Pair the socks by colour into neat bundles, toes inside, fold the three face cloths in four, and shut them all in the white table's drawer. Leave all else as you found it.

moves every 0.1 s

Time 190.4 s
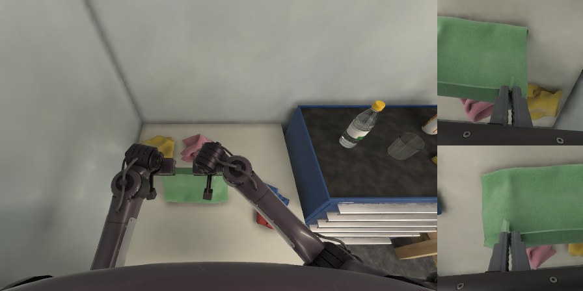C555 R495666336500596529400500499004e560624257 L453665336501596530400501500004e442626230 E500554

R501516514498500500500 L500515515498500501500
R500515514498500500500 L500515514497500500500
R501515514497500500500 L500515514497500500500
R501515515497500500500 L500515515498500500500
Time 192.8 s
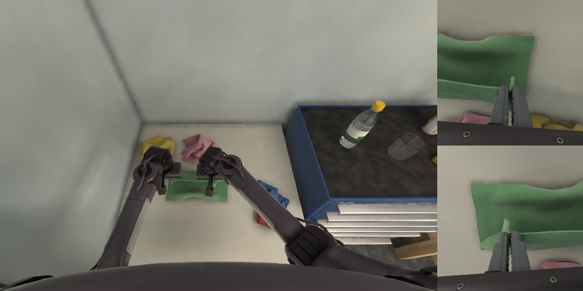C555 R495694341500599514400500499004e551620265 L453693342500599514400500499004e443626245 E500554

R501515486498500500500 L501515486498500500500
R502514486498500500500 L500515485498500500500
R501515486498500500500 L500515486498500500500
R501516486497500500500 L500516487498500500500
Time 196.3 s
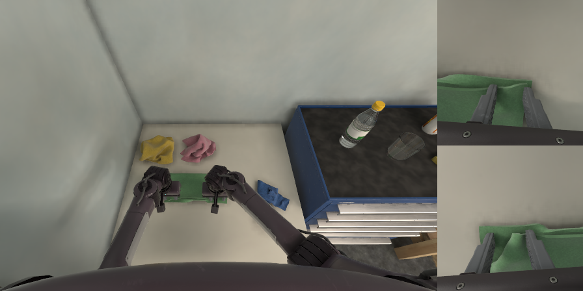C555 R499710329500600505400500500040e551622260 L450710330501600506400501499034e443626241 E500554

R500500500
R500501499 L500499499
hold
R501500499
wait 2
R501499499500500500503
hold
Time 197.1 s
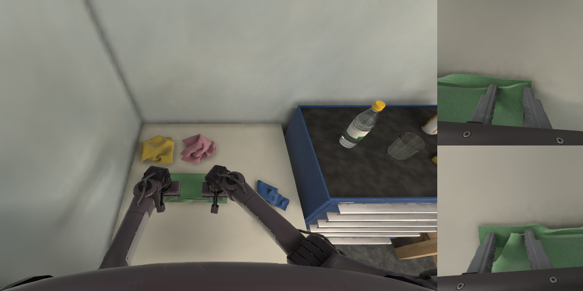C555 R499710329500600505400500500038e551622260 L450710330501600506400501499034e443626241 E500554

R501500499
hold
hold
R500490500501500500497 L501491499500501501500
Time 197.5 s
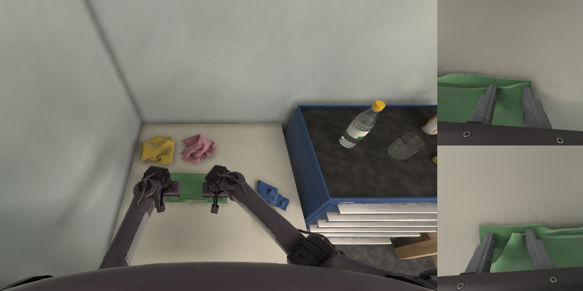C555 R499709329500600505400500500041e551622260 L450709330500600505400500499034e442626241 E500554

R500480500 L502482499
R501478499 L501478499
R503481498501500499500 L499478499501500500500
R511482498 L493478498503500500500
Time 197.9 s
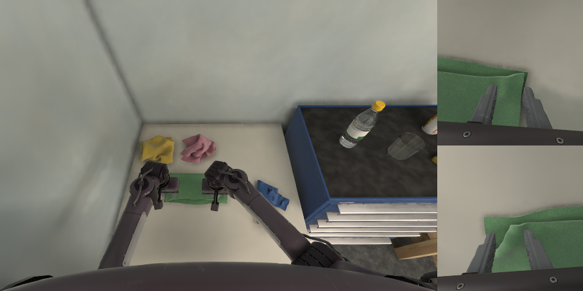C555 R500701329500600506400500500038e553623257 L450700330500600507400500500034e442626239 E500554

R520483498502500500500 L485478496504500500500
R530486496502500500500 L477477494505500501500
R534488495502500500500 L474479492505500501500
R523492496 L483487494
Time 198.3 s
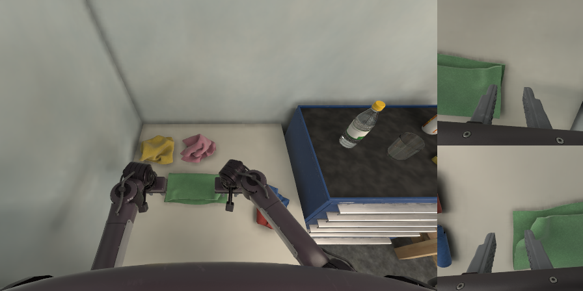C555 R513695328500600509400500500038e560625250 L440691328499599514400499500034e442626231 E500554

R508497498500500500503
hold
hold
L500499500
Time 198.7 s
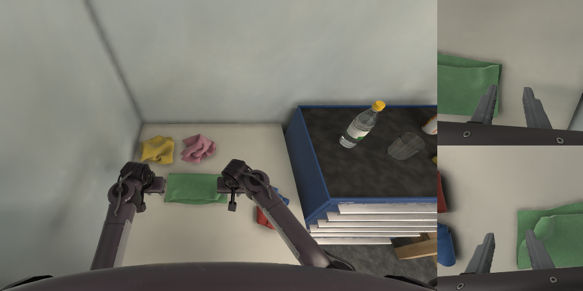C555 R513695328500600509400500500041e561625248 L439691328499599513400499500034e442626230 E500554

hold
hold
hold
hold
hold
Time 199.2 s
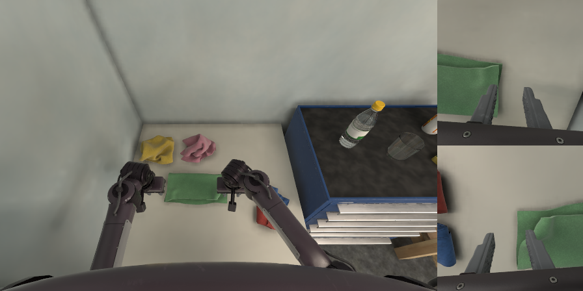C555 R513695328500600509400500500041e561625249 L439691328499599514400499500034e442626231 E500554

R499500499 L502501500500506500500
R498501499500500500497 L503503501499512501503
R497502499 L504504501499515501500
R497502499 L504503501499515501500
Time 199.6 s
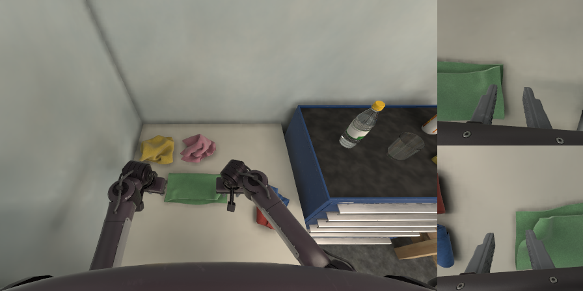C555 R512695328500600509400500500041e560625249 L440692329500599513401498515037e442626232 E500554

R497501499499500500500 L504503501499514501500
R498501499499500500497 L504503501500514501500
R498501499 L504504501500515501500
R497501499 L504503501499515502503
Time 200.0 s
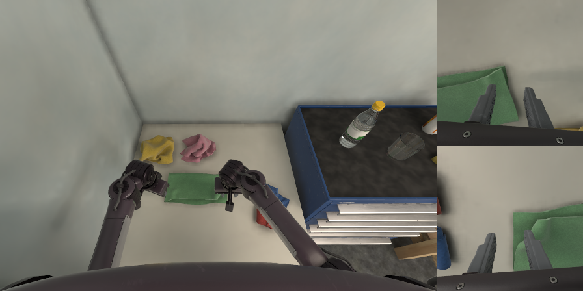C555 R511696328500600508400500500037e560625250 L442694329501599512407497537037e441626234 E500554

R497501499 L504503501499514502500
R497502499499500500500 L503503501499514501500
R498502499499500500497 L504503501499514501500
R498501499 L504504501499514501500
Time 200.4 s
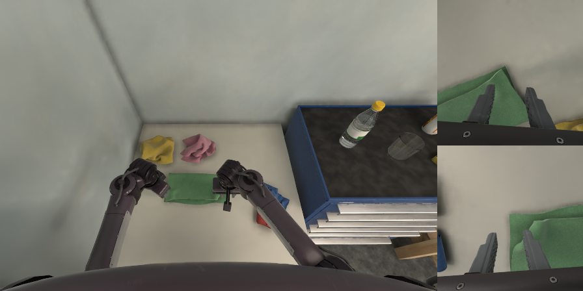C555 R510697328500600507400500500034e558625251 L444696330501600509417496556040e439626237 E500554

R498501499 L504503501500515501500
R497501499 L504503501500515501503
R498501499 L504503500499514501500
R498502499499500500500 L503503501499514501504
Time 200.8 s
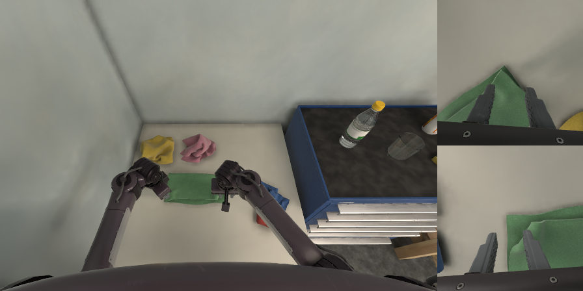C555 R508698328501600507400501500034e558625252 L445698331502600508432495573040e437626240 E500554

R498502499 L503503501499514501500
R497501499500500500497 L504503501499514501500
R497501499 L504503501499515501500
R498501499499500501500 L504503501499515501500
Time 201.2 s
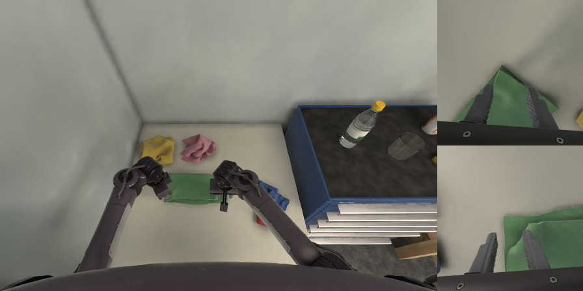C555 R507699328501600506400501500032e557625253 L447699332502600506450496587044e435625244 E500554

R498501499 L504504501499514501500
R497501499 L504503501500514502504
R497502499 L504503501500514502500
R498502499 L503503501499514501505
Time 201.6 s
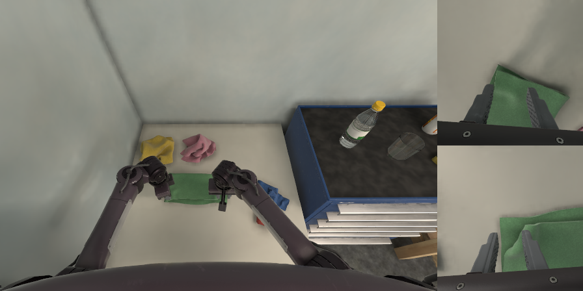C555 R506700328500600505400500500031e556625253 L448701333500600505471495596045e432624247 E500554

R498501499 L503503501499514501500
R498501499499500500497 L504503500499515501500
R498501499 L504503501499515501500
R498501499 L504503501499513501500
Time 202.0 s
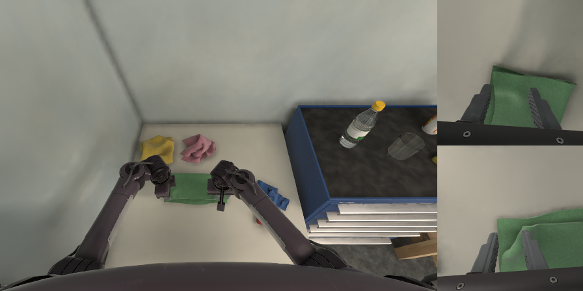C555 R504701328500600504400500500031e555624254 L449703333500600503493497600049e430623251 E500554

L502501501500508501500
hold
hold
hold
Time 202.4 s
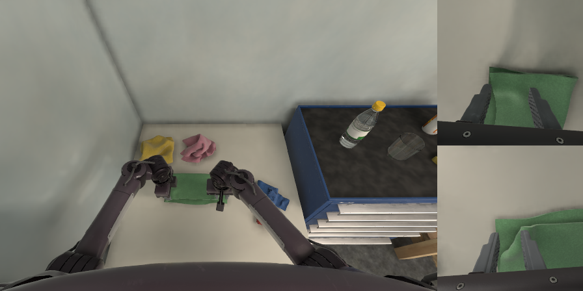C555 R504701328500600504400500500028e555624254 L450704334499600503500497600049e429623253 E500554

hold
hold
hold
L501503498
R500499499 L502507497
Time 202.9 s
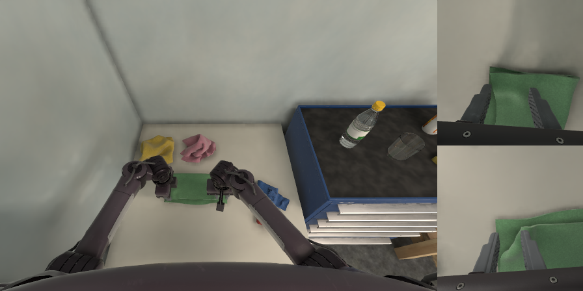C555 R504701328500600504400500500028e555624254 L450705334499600503500497600049e429623253 E500554

L501509497
L500509497
L501509497499500500500
L501508497
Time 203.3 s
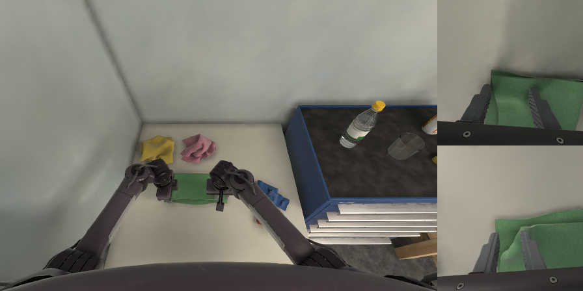C555 R504701328500600504400500500028e555624255 L450709333499600502500498600049e428622254 E500554

L502504498
hold
L500500498
hold
hold
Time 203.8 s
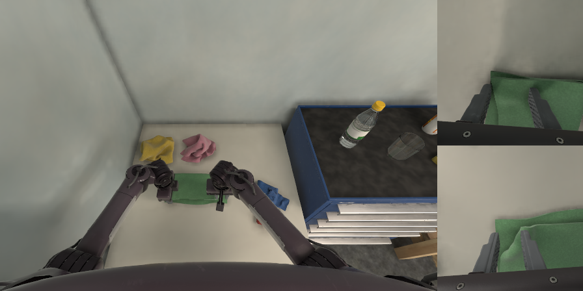C555 R504701328500600504400500500028e555624254 L450710333499600502500498600049e428622254 E500554

hold
hold
hold
hold
L501500499
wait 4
L501500499500500500494
L501500500
L500500502500500500490
hold
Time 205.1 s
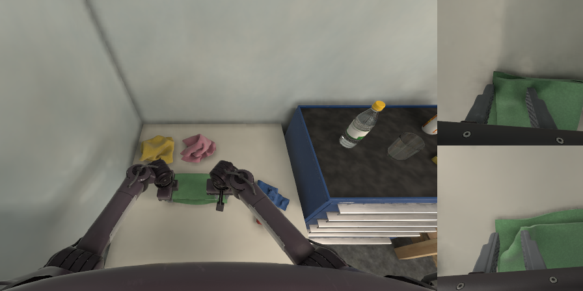C555 R504701328500600504400500500028e555624255 L450710333499600502500498600039e428622255 E500554

L501500502501500500490
L501499502
L500499502500500500497
L500500503
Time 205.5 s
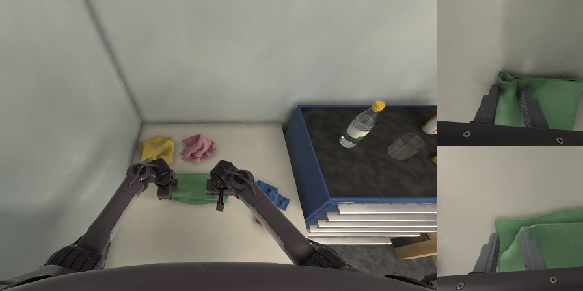C555 R504701328500600504400500500028e555624255 L450710334499600502500498600029e428622255 E500554

L500500503501500500495
L501499502
L501499501501500500495
L501500502
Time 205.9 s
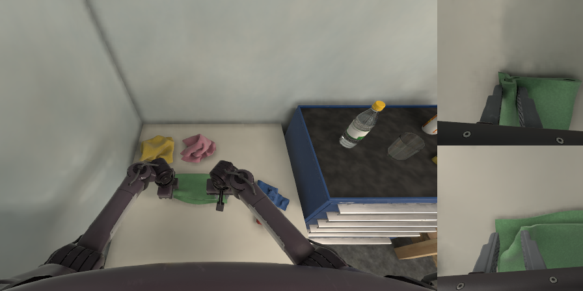C555 R504701328500600504400500500028e555624255 L450710336499600504500496600019e428622256 E500554

L500500502501500500495
L501499502
L501500501501500500500
hold
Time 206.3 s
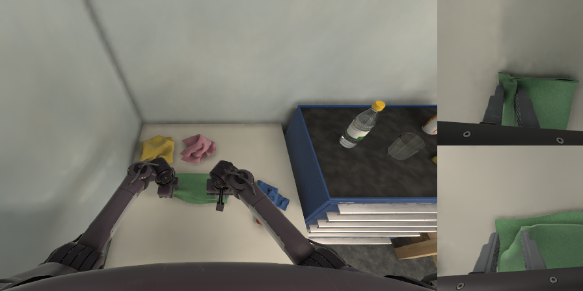C555 R504701328500600504400500500028e555624255 L450710337499600505500495600015e428622257 E500554

hold
L500499499
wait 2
L500500499501500500500
L500500499507500500500
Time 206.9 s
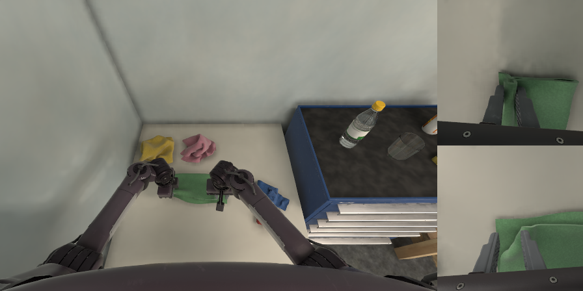C555 R504701328500600504400500500028e554624254 L450710337499600507500493600015e428622256 E500554

L501500499512500499500
L501500499509500499500
hold
hold
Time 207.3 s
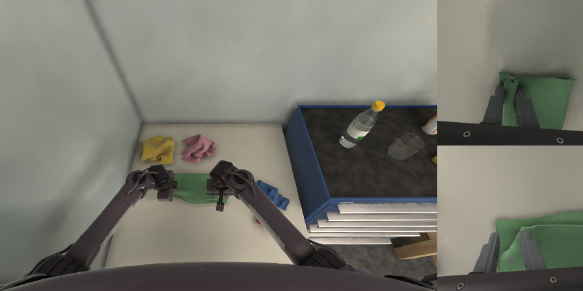C555 R504701328500600504400500500028e555624255 L450710337500599517500483599015e423622251 E500554

L501500500500500500506
L501500498499500500500
L501500497497500500511
L501500496496500500500
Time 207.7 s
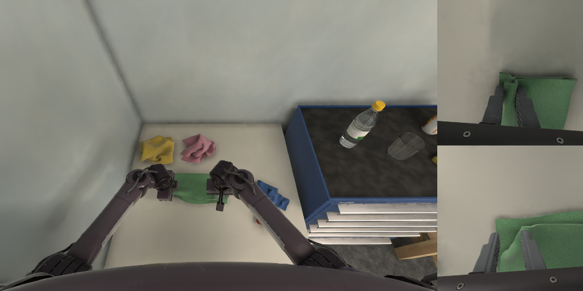C555 R504701328500600504400500500028e555624255 L450710336500599514500486599023e424622251 E500554

L501500496497500500515
L500500496498500500500
L500500496498500500505
L500500496498500500500
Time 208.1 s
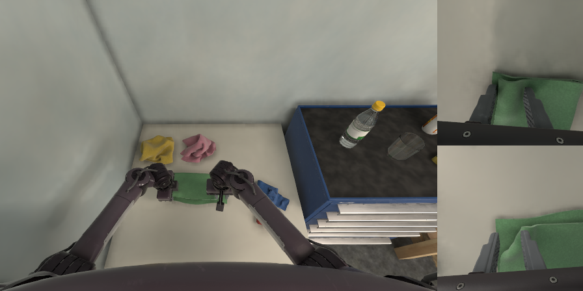C555 R504701328500600504400500500028e555624255 L450710335501599511500489599036e425622252 E500554

L501500496498500500505
L501500496
L501500496499500501505
L501501495
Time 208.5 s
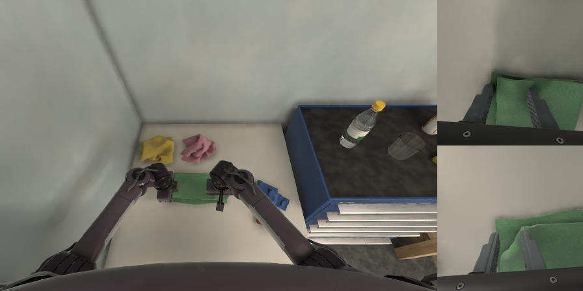C555 R504701328500600504400500500028e555624255 L450711334500600509500491600045e426622252 E500554

L501500496499500500500
hold
hold
hold
L501495499
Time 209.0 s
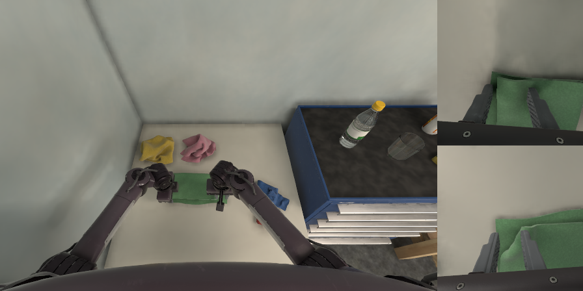C555 R504701328500600504400500500028e555624255 L450711333500600508500492600045e426622252 E500554

L500489499
L500488499
L500490499499500500491
L501493499
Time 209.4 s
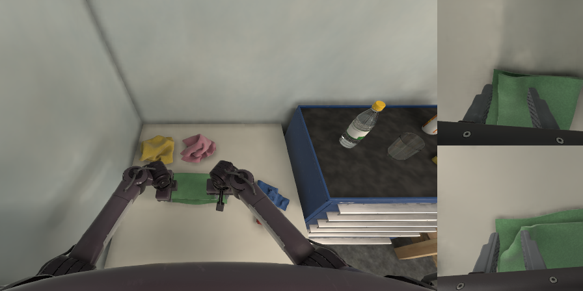C555 R504701328500600504400500500028e555624255 L450707333500600507500493600046e426623251 E500554

L502497498498500500473
L504499494497500500500
L506500491497500500474
L508501488496500500500
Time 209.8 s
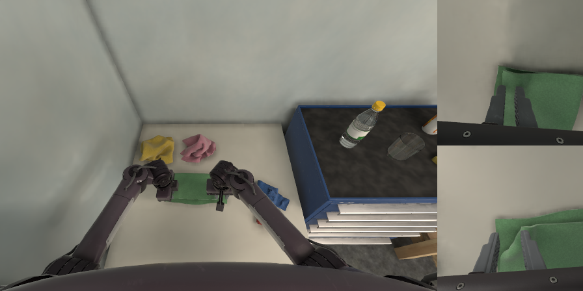C555 R504701328500600504400500500028e555624254 L452706331500600503500497600005e428623250 E500554

L508502487496500500500
L506501491
hold
hold
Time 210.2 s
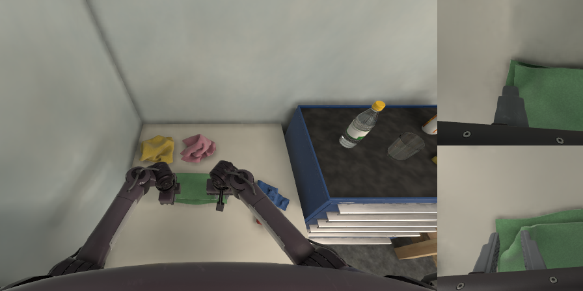C555 R504701328500600504400500500028e555624255 L454707328500600500500500600000e430624250 E500554

hold
hold
L500503499
L500507499
L500508499
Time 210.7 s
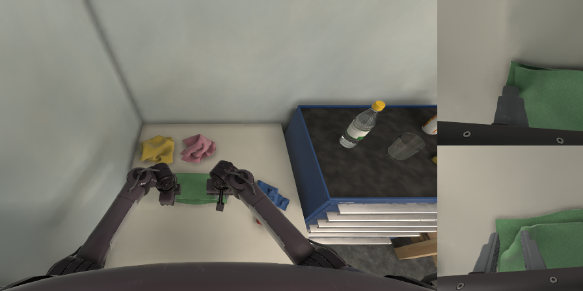C555 R504701328500600504400500500028e555624255 L454709328500600500500500600000e429623250 E500554

L500507499
L500504499
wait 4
L500501499
hold
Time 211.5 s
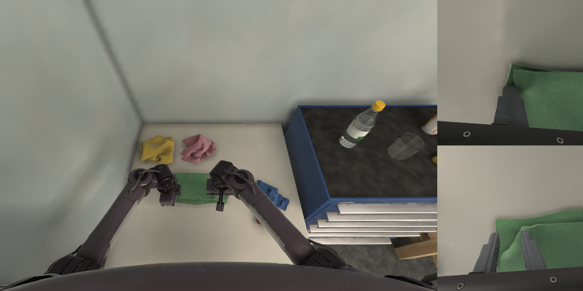C555 R504701328500600504400500500028e554624255 L454711328501600500500500600000e429623251 E500554

L500500499
hold
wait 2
L500500500503499501510
L500500501507499501508
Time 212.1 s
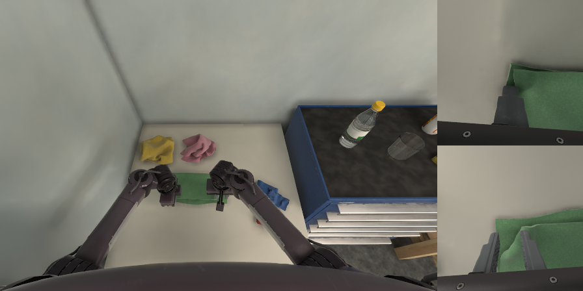C555 R504701328500600504400500500028e554624255 L454710328500600503499497600000e428623250 E500554

L500499502507500500511
L501499502502500500500
L501500502499500500507
L501500503498500500500
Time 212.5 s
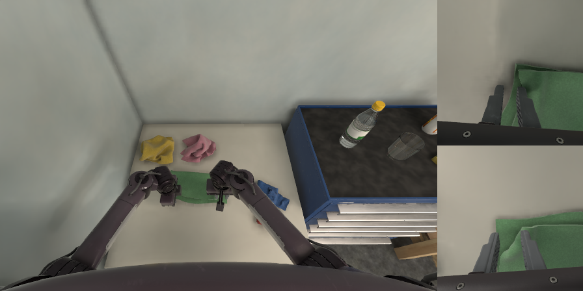C555 R504701328500600504400500500028e555624255 L454711329500600506499494600017e426623250 E500554

L501500502498500500506
L501500502
L500500502499500500506
L500500503
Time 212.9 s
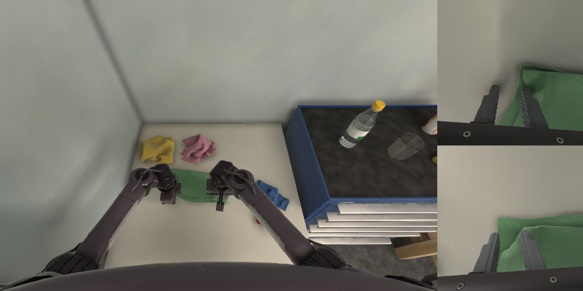C555 R504701328500600504400500500028e555624255 L454711331500600504499496600029e428623252 E500554

L501500503499500500506
L501500502
L501500503500500500506
L500500503
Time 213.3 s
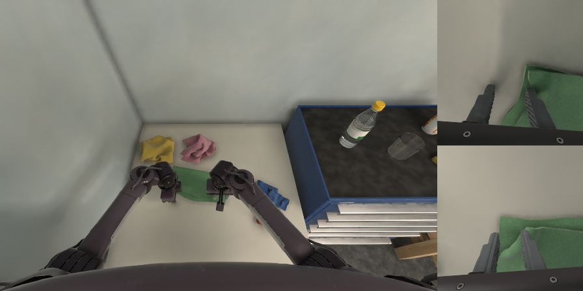C555 R504701328500600504400500500028e554624255 L454711332500600503499497600040e429622254 E500554

hold
L500500500499500500500
hold
hold
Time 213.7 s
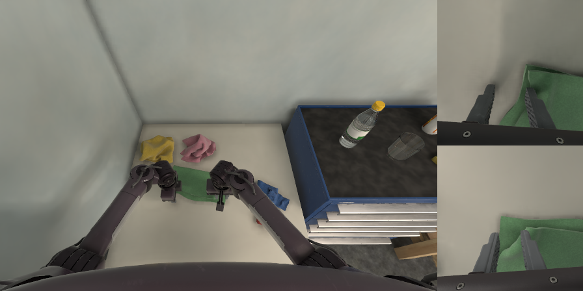C555 R504701328500600504400500500028e554624255 L454711333500600502499498600040e429622255 E500554

hold
L501490499501497500500
L501481499501493500500
L500484498501489500500
